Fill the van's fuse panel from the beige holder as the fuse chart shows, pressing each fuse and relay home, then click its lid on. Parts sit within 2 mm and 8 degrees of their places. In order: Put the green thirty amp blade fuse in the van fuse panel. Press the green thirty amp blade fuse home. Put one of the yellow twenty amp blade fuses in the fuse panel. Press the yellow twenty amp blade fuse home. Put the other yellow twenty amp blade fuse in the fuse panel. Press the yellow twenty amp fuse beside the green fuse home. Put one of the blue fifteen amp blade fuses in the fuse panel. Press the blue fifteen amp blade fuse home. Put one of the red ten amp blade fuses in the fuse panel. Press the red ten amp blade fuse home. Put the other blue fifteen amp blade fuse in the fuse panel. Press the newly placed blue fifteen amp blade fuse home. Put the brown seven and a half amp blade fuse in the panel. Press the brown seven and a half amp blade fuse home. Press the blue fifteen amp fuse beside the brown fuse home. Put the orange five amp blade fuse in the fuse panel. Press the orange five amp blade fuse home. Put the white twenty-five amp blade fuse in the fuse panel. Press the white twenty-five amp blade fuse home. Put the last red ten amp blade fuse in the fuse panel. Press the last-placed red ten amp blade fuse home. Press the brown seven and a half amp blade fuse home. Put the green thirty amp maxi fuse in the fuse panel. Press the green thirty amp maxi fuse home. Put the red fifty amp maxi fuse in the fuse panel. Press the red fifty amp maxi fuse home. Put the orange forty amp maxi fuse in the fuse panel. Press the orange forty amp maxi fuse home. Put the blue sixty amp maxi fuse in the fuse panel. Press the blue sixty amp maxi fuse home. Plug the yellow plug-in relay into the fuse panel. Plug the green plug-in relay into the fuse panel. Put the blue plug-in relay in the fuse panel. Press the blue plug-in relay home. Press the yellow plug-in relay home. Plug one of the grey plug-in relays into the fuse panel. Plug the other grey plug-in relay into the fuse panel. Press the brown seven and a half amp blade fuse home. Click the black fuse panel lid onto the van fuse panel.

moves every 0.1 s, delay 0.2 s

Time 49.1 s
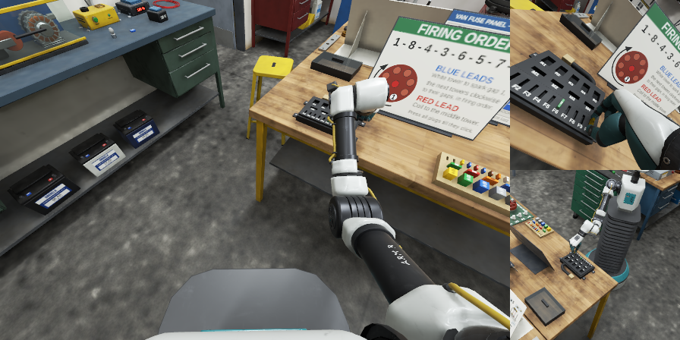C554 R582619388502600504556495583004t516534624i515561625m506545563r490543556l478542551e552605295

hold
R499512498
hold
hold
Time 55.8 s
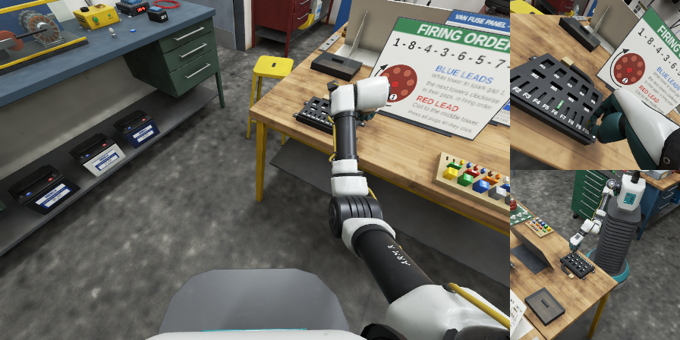C554 R582618388503600506556494582000t515538624i516556625m507544575r490540566l479539560e553605295

R499485499t499483501i499509500
R500472497t500495500i500501500
R510466491t501503500i500497500
R523468486t501505500
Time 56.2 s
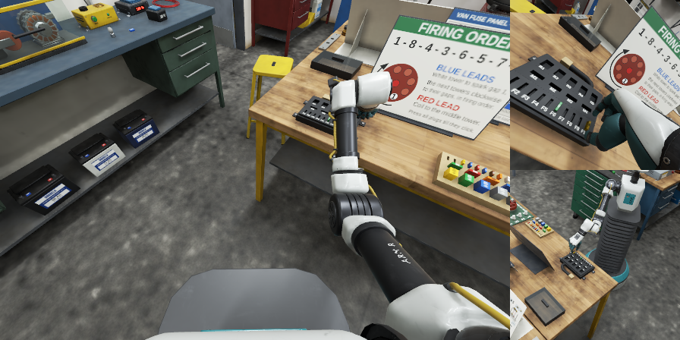C554 R582613387503600504556495583021t514521625i515570625m507544575r490540566l479539560e552603295

R537477479
R545486476499500500500
R550494473
R550497473499500501500
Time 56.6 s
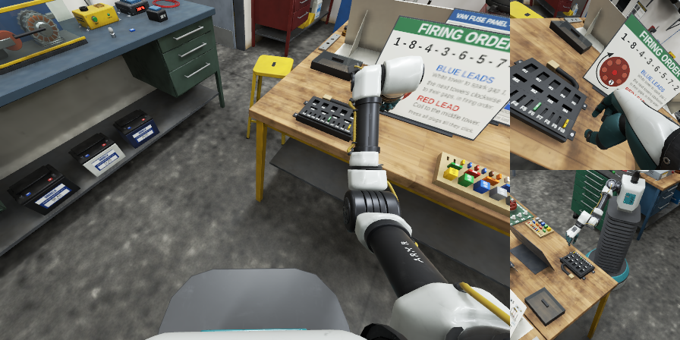C554 R593604382503600505556495582015t515525625i515568625m507544575r490540566l479539560e560601295

R549499473499501501500
R549499474
R550500474499501500500
R551501474
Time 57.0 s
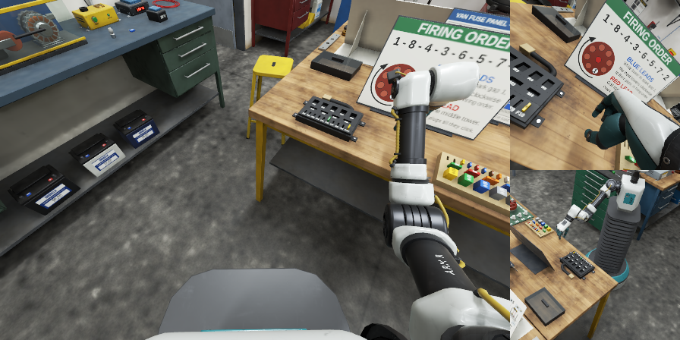C554 R615604370502600503557497582015t515526625i515568625m507544575r490540566l479539560e583600284

R550502474499500501500
R550503474499500501500
R550503475
R549503476499501500500
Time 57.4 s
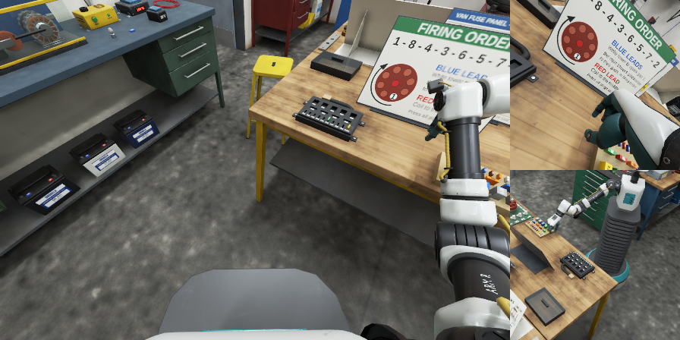C554 R636606360501600501557499582015t515526625i515568625m507544575r490540566l479539560e600594271

R546503478
R542503481
R536505485500500500500
R528507489
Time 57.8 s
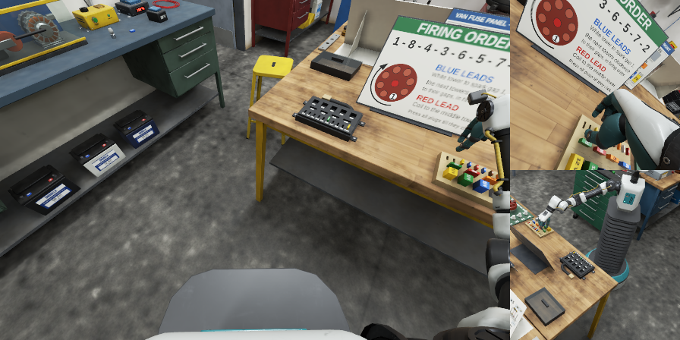C554 R653607353500600500558500582015t515526625i515568625m507544575r490540566l479539560e608588264

R516509494
R507509497
R500506499
hold
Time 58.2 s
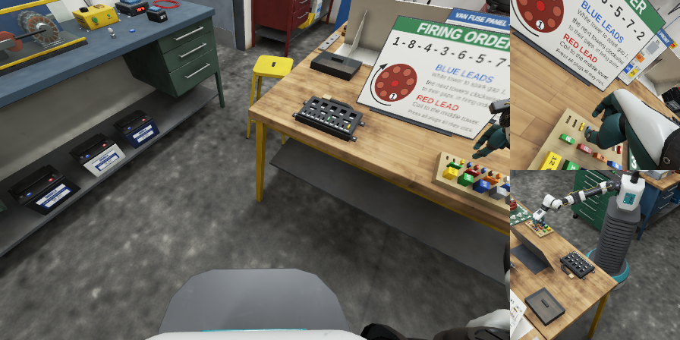C554 R663611350500600500558500582015t515526625i515568625m507544575r490540566l479539560e611584261

hold
hold
R499507499
R499515499
R498520498
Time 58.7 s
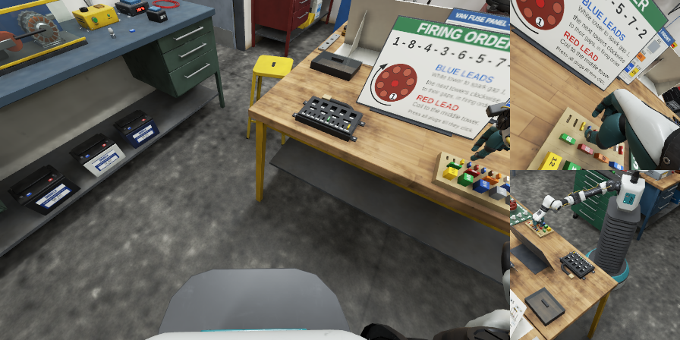C554 R664613350500600500558500582015t515526625i515568625m507544575r490540566l479539560e611585261

R498517498
R498513499
R499508499
R499503499
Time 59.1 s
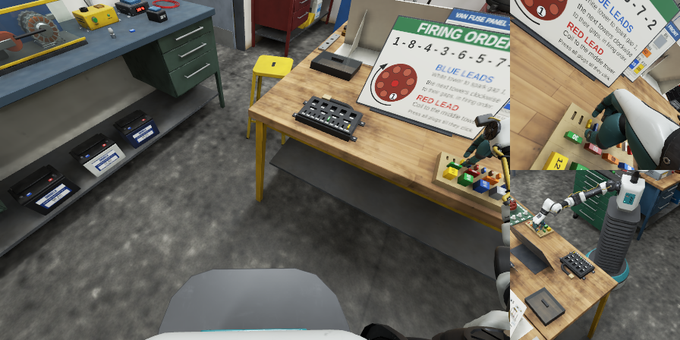C554 R663621349500600500558500582015t515526625i515568625m507544575r490540566l479539560e609588261

hold
hold
Rt500506500i500495500
hold
Ri500495500
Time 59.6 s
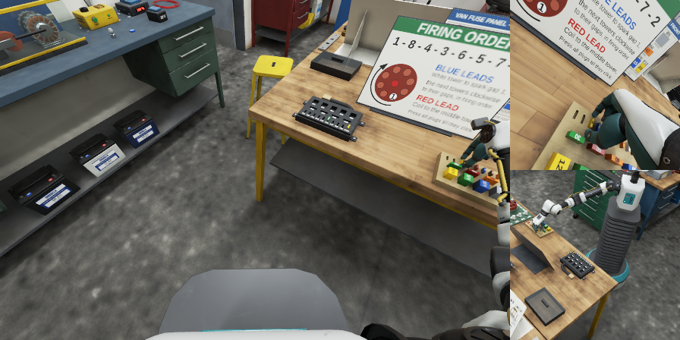C554 R664623350500600500558500582015t515526625i515568625m507544575r490540566l479539560e609588261

Rt500506500i501495500
Rt500506500i501495500
Rt500503499i500497499
Rt501507497i501493497m500500498r500500499l500500499
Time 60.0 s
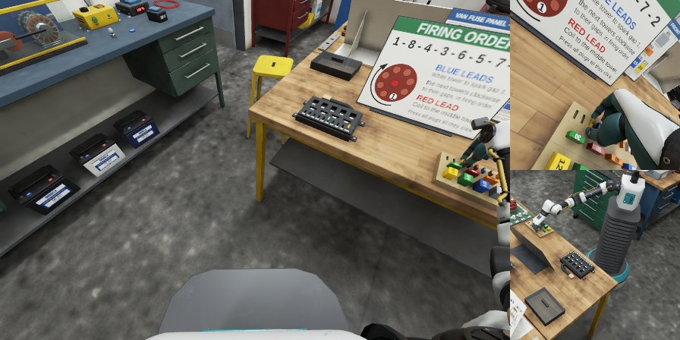C554 R664622350500600500558500582007t515531625i516563626m507544575r490540566l479539560e609588261

Rt501512496i502488496m500500497r500500497l501500497
Rt501514496i502487496m500500497
Rm500500497r500500497l501501497
Rt501513496m500500497r500500497l501500498
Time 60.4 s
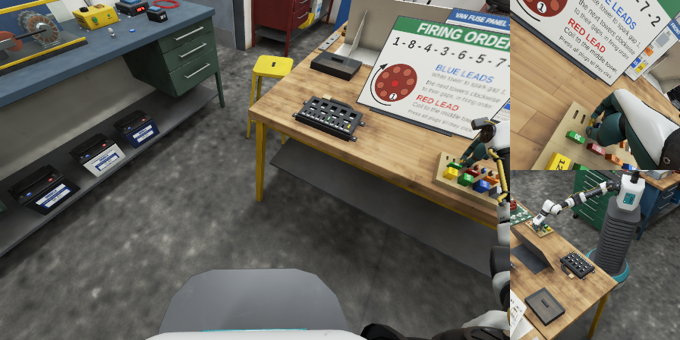C554 R664623350500600500558500582006t515532624i516561625m507544572r490540564l479539558e609588261

Rm500500497l500500498
Rm500500497r500500497l500500498
hold
R499496499m500500497r500501497l500501498
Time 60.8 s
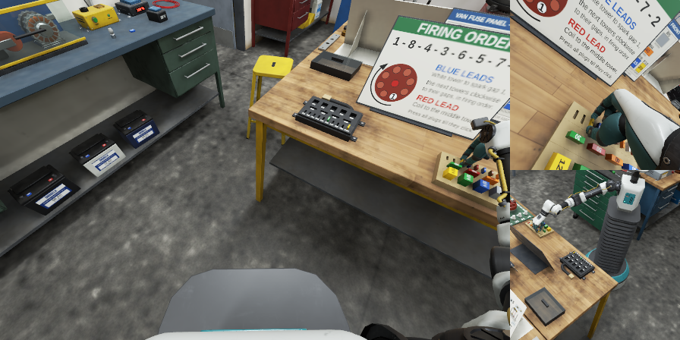C554 R664623350500600500558500582005t515532624i515561625m507544568r490540560l479540555e609588261

R499494499
R499492499m500500497r500501498l500501498
R499490498
R499489498m500501497r499501499
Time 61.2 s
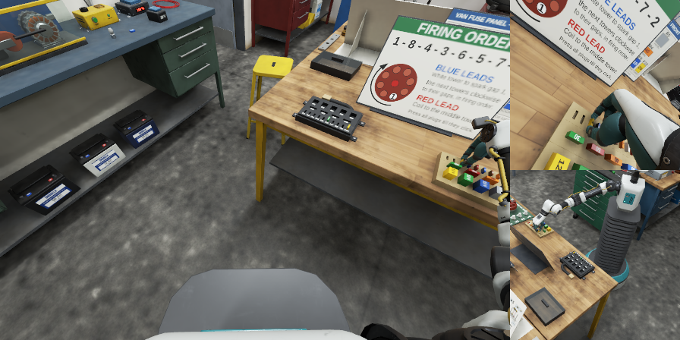C554 R664622350500600500558500582005t515533624i515561625m507544565r490541558l479541552e609588261

R499487499
R498483499
R497478500r500501499l500501499
R490475503
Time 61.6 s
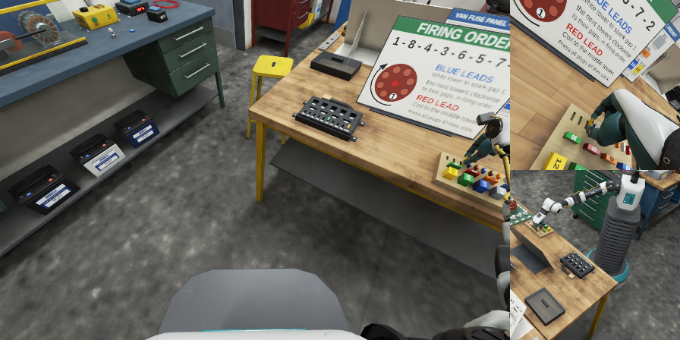C554 R664618350500600500558500582006t515533624i515561625m507545563r490542557l478541552e610587261

R480474508
R467476515
R458481520
R451485524
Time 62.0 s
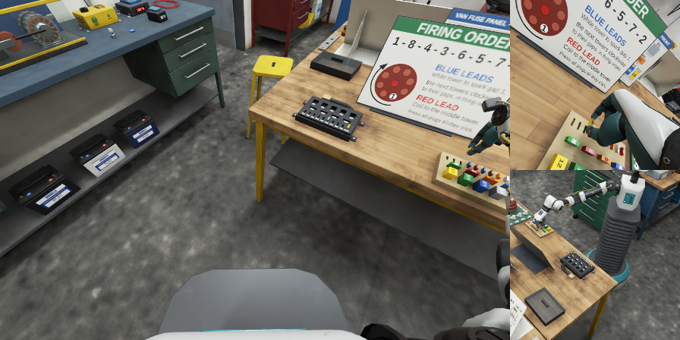C554 R657608353500600500558500582006t515533624i515561625m507545562r490542556l478542551e609586264

R450487525
R449489525501500500500
R450491524
R450492524
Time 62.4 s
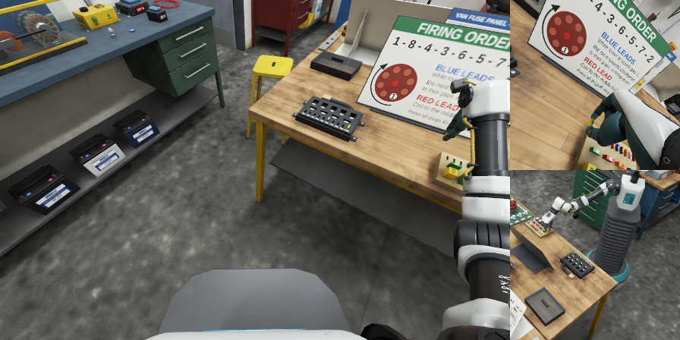C554 R638603363500600500558499582006t515533624i515561625m507545562r490542556l478542551e598592276

R450493524
R449494525
R449496525501499499500
R450497524
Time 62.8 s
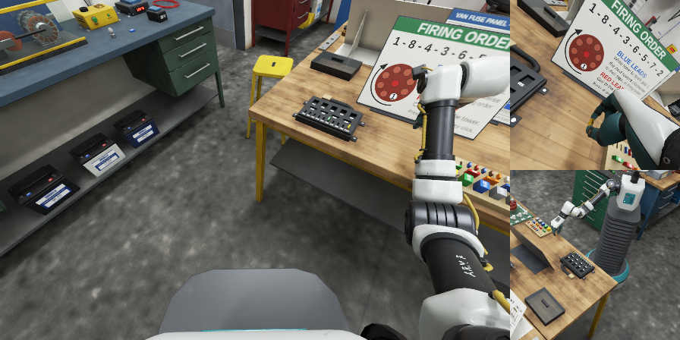C554 R618601373500600501558499582006t515533624i515561625m507545562r490542556l478542551e582596288

R450498524
R450498525
R449499525
R449501525501499500500
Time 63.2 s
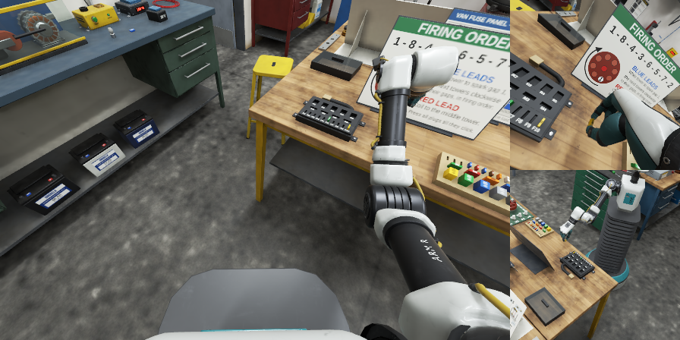C554 R598601383501600502557498582006t515533624i515561625m507545562r490542556l478542551e565596298

R449502524
R450504524501500499500
R451504524
R455506522
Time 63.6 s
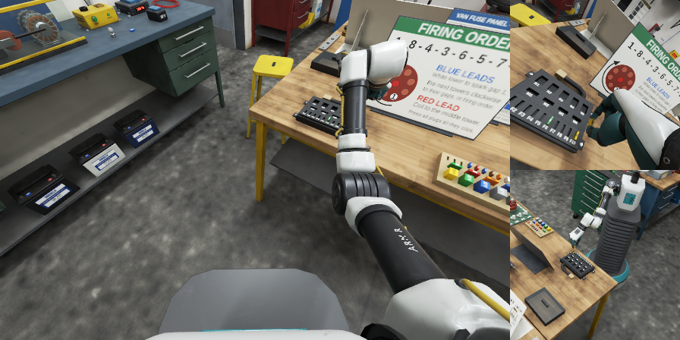C554 R580602392501600502557497582006t515533624i515561625m507545562r490542556l478542551e552593302

R459507520
R466509516
R473508512
R482509507
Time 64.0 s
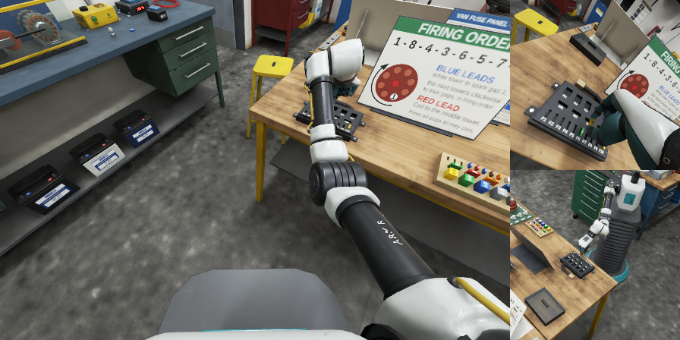C554 R562606402502600503557497582006t515533624i515561625m507545562r490542556l478542551e537587306

R489507504
R494505501
hold
R499499499
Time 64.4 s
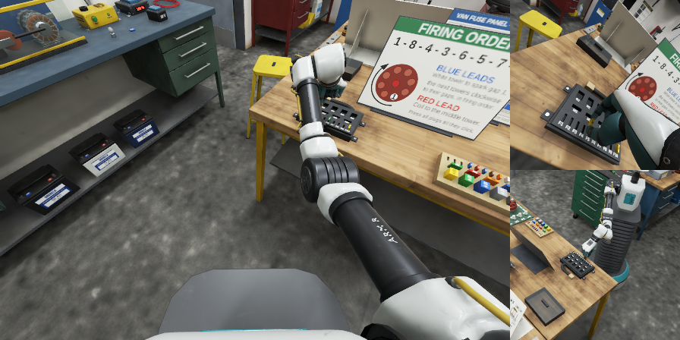C554 R557609405502600503557497582006t515533624i515561625m507545562r490542556l478542551e534586307

Rt502512496r500501500
hold
hold
hold
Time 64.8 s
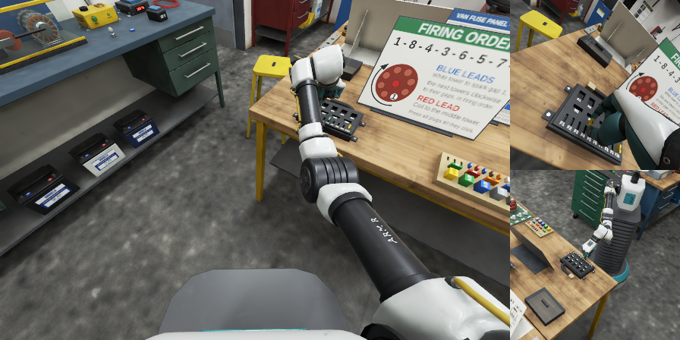C554 R556610405502600503557497582006t515533624i515561625m507545562r490543556l478542551e534586307

R500498499
hold
R500498498
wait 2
R499498499
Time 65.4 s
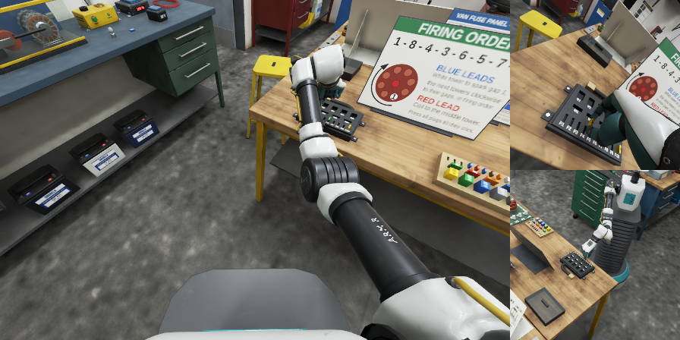C554 R557610405502600503557497582006t516532624i515561625m507545562r490543556l478542551e535586307

R497501500500499500500t502518494i503481493m500500501
R494507502t502523492i504477491
R493512502i504477490
R495514501m499500500
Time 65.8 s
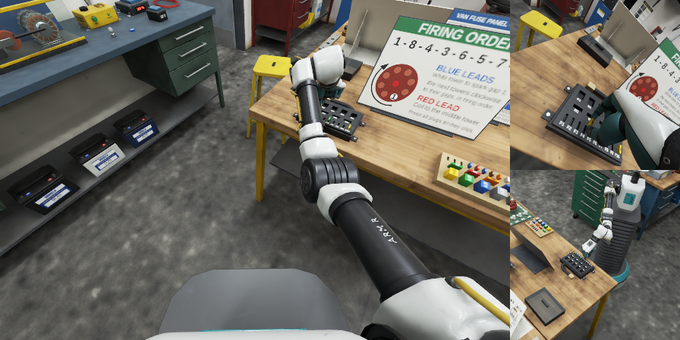C554 R556611405502600503556497583005t516533624i515561625m507545563r490543556l478542551e534586307

R497512500i504477490
R498509500
R499504499t503524491
hold
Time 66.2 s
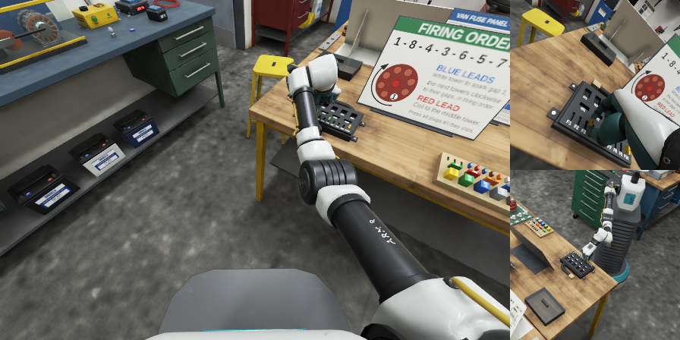C554 R555616406502600503556497583005t516533624i516560625m506545563r490543556l478542551e534587306

hold
R499500499t503527489i505474489
R499501498t503529487i505472487
R499502498t504530487
R499501499i506471486
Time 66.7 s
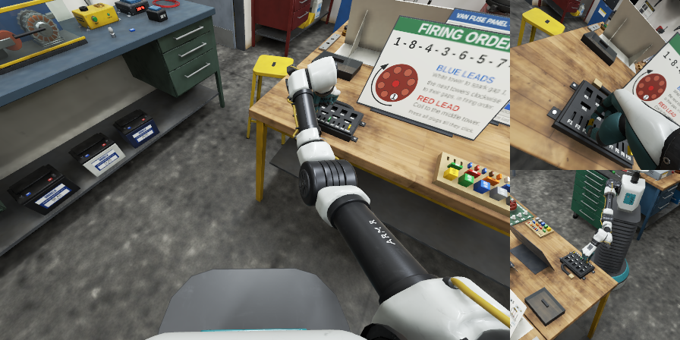C554 R555618406502600503556497583005t516533624i515561625m506545563r490543556l478542551e534588306

R499501499
Rt503529487
hold
R500500499
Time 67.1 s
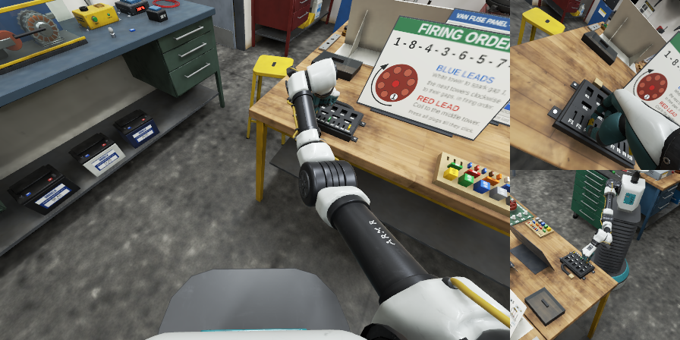C554 R555618406502600503556497583005t516533624i515561625m506545563r490543556l478542551e534588306

hold
Rt505536482i508464480
R499501499t505538481i508463479
R499503499t505538480
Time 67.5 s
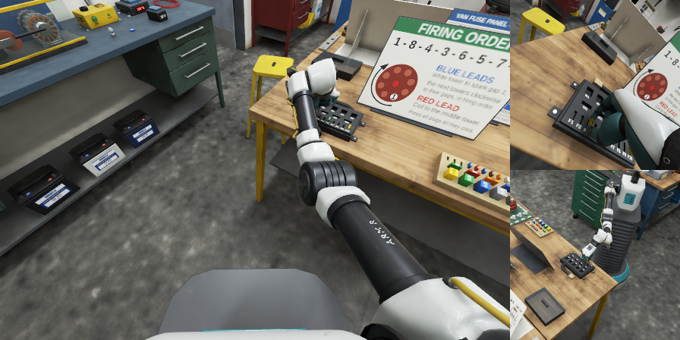C554 R555618406502600503556497583005t516533624i515561625m506545563r490543556l478542551e534588306

R499503498i508463478
R500503498
R500503498
hold
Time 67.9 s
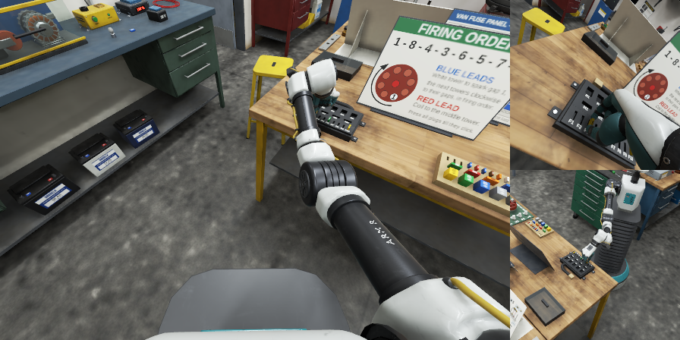C554 R555619406502600503556496583004t516534624i516561625m506545563r490543556l478542551e534588306

hold
R499504498
R499505498
R499506498
R499507498
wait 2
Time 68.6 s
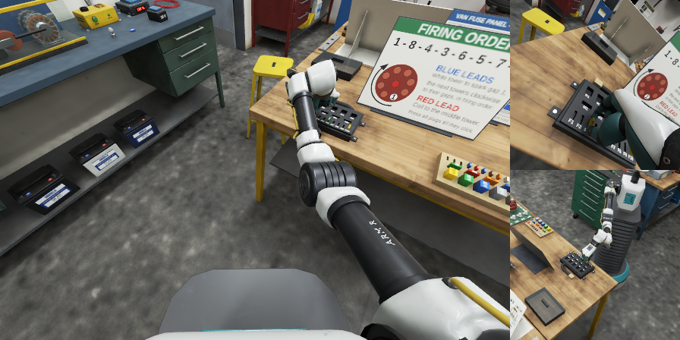C554 R555619406502600504556496583004t516534624i516561625m506545563r490543556l478542551e534588306

R499507498
R499508498
R499509497
R499510497
hold
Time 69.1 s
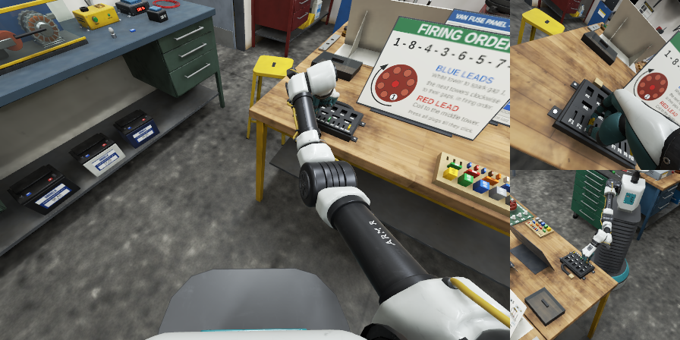C554 R555619407502600504556496583004t516534624i516561625m506545563r490543556l478542551e534588306

hold
R499510497
R499511497
R499512497
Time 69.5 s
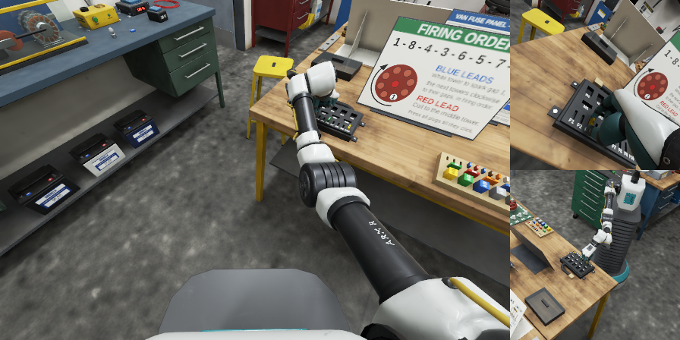C554 R555619407502600504556496583004t516534624i516561625m506545563r490543556l478542551e534588306

hold
R499512498
hold
hold
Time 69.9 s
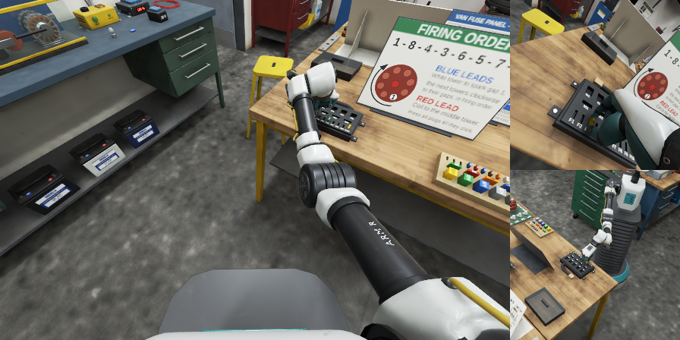C554 R555620407502600504556495583004t516534624i516561625m506545563r490543556l478542551e534589306

R499509498
R498505498
R498502499
R498499499
hold
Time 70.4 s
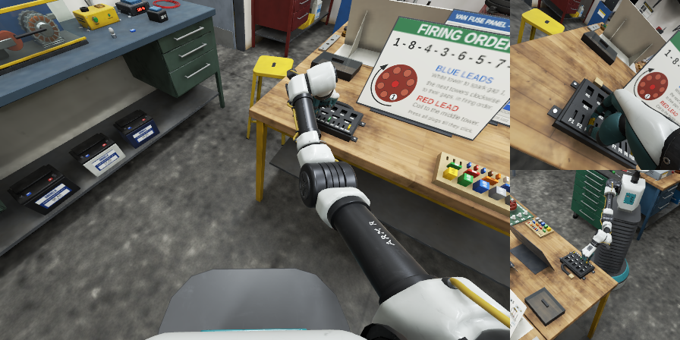C554 R555619406502600504556496583004t516534624i516561625m506545563r490543556l478542551e534588306

hold
R499500498
hold
hold
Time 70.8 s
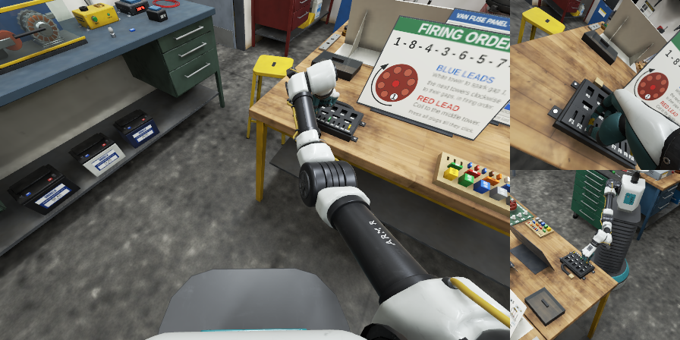C554 R555619406502600503556496583004t516534624i516561625m506545563r490543556l478542551e534588306

Rt502521492i504479492
Rt500499500i500499500
Rt500498500i499502500
Rt500496500i499504500
Rt500496500i500504500
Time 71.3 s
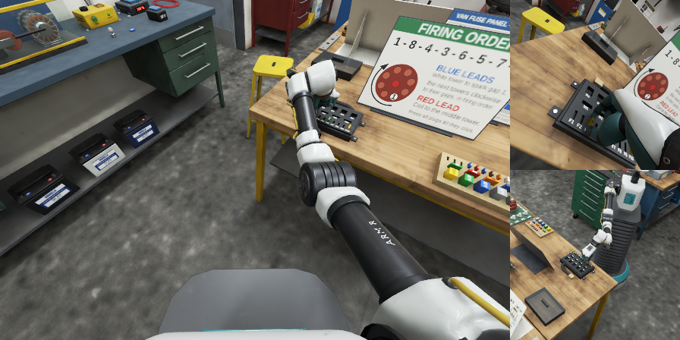C554 R555619406502600503556496583007t516532624i516563626m506545563r490543556l478542551e534588306

hold
Ri500499500
Rt500498500
R499497499t500498500
R499494499t500498500
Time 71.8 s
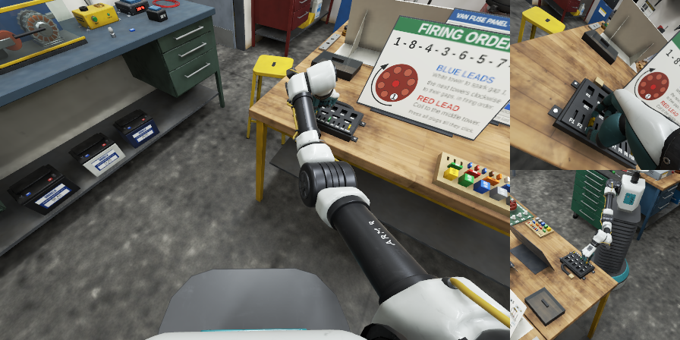C554 R555620406502600503556497583011t516529624i516566625m506545563r490543556l478542551e534588305

R499491499501500499500
R499488499502500499500t500499500i499500499m500500501
R499489499i499501500m500501503r500500503l500499501
R499491499m500499506r500499504l501498505
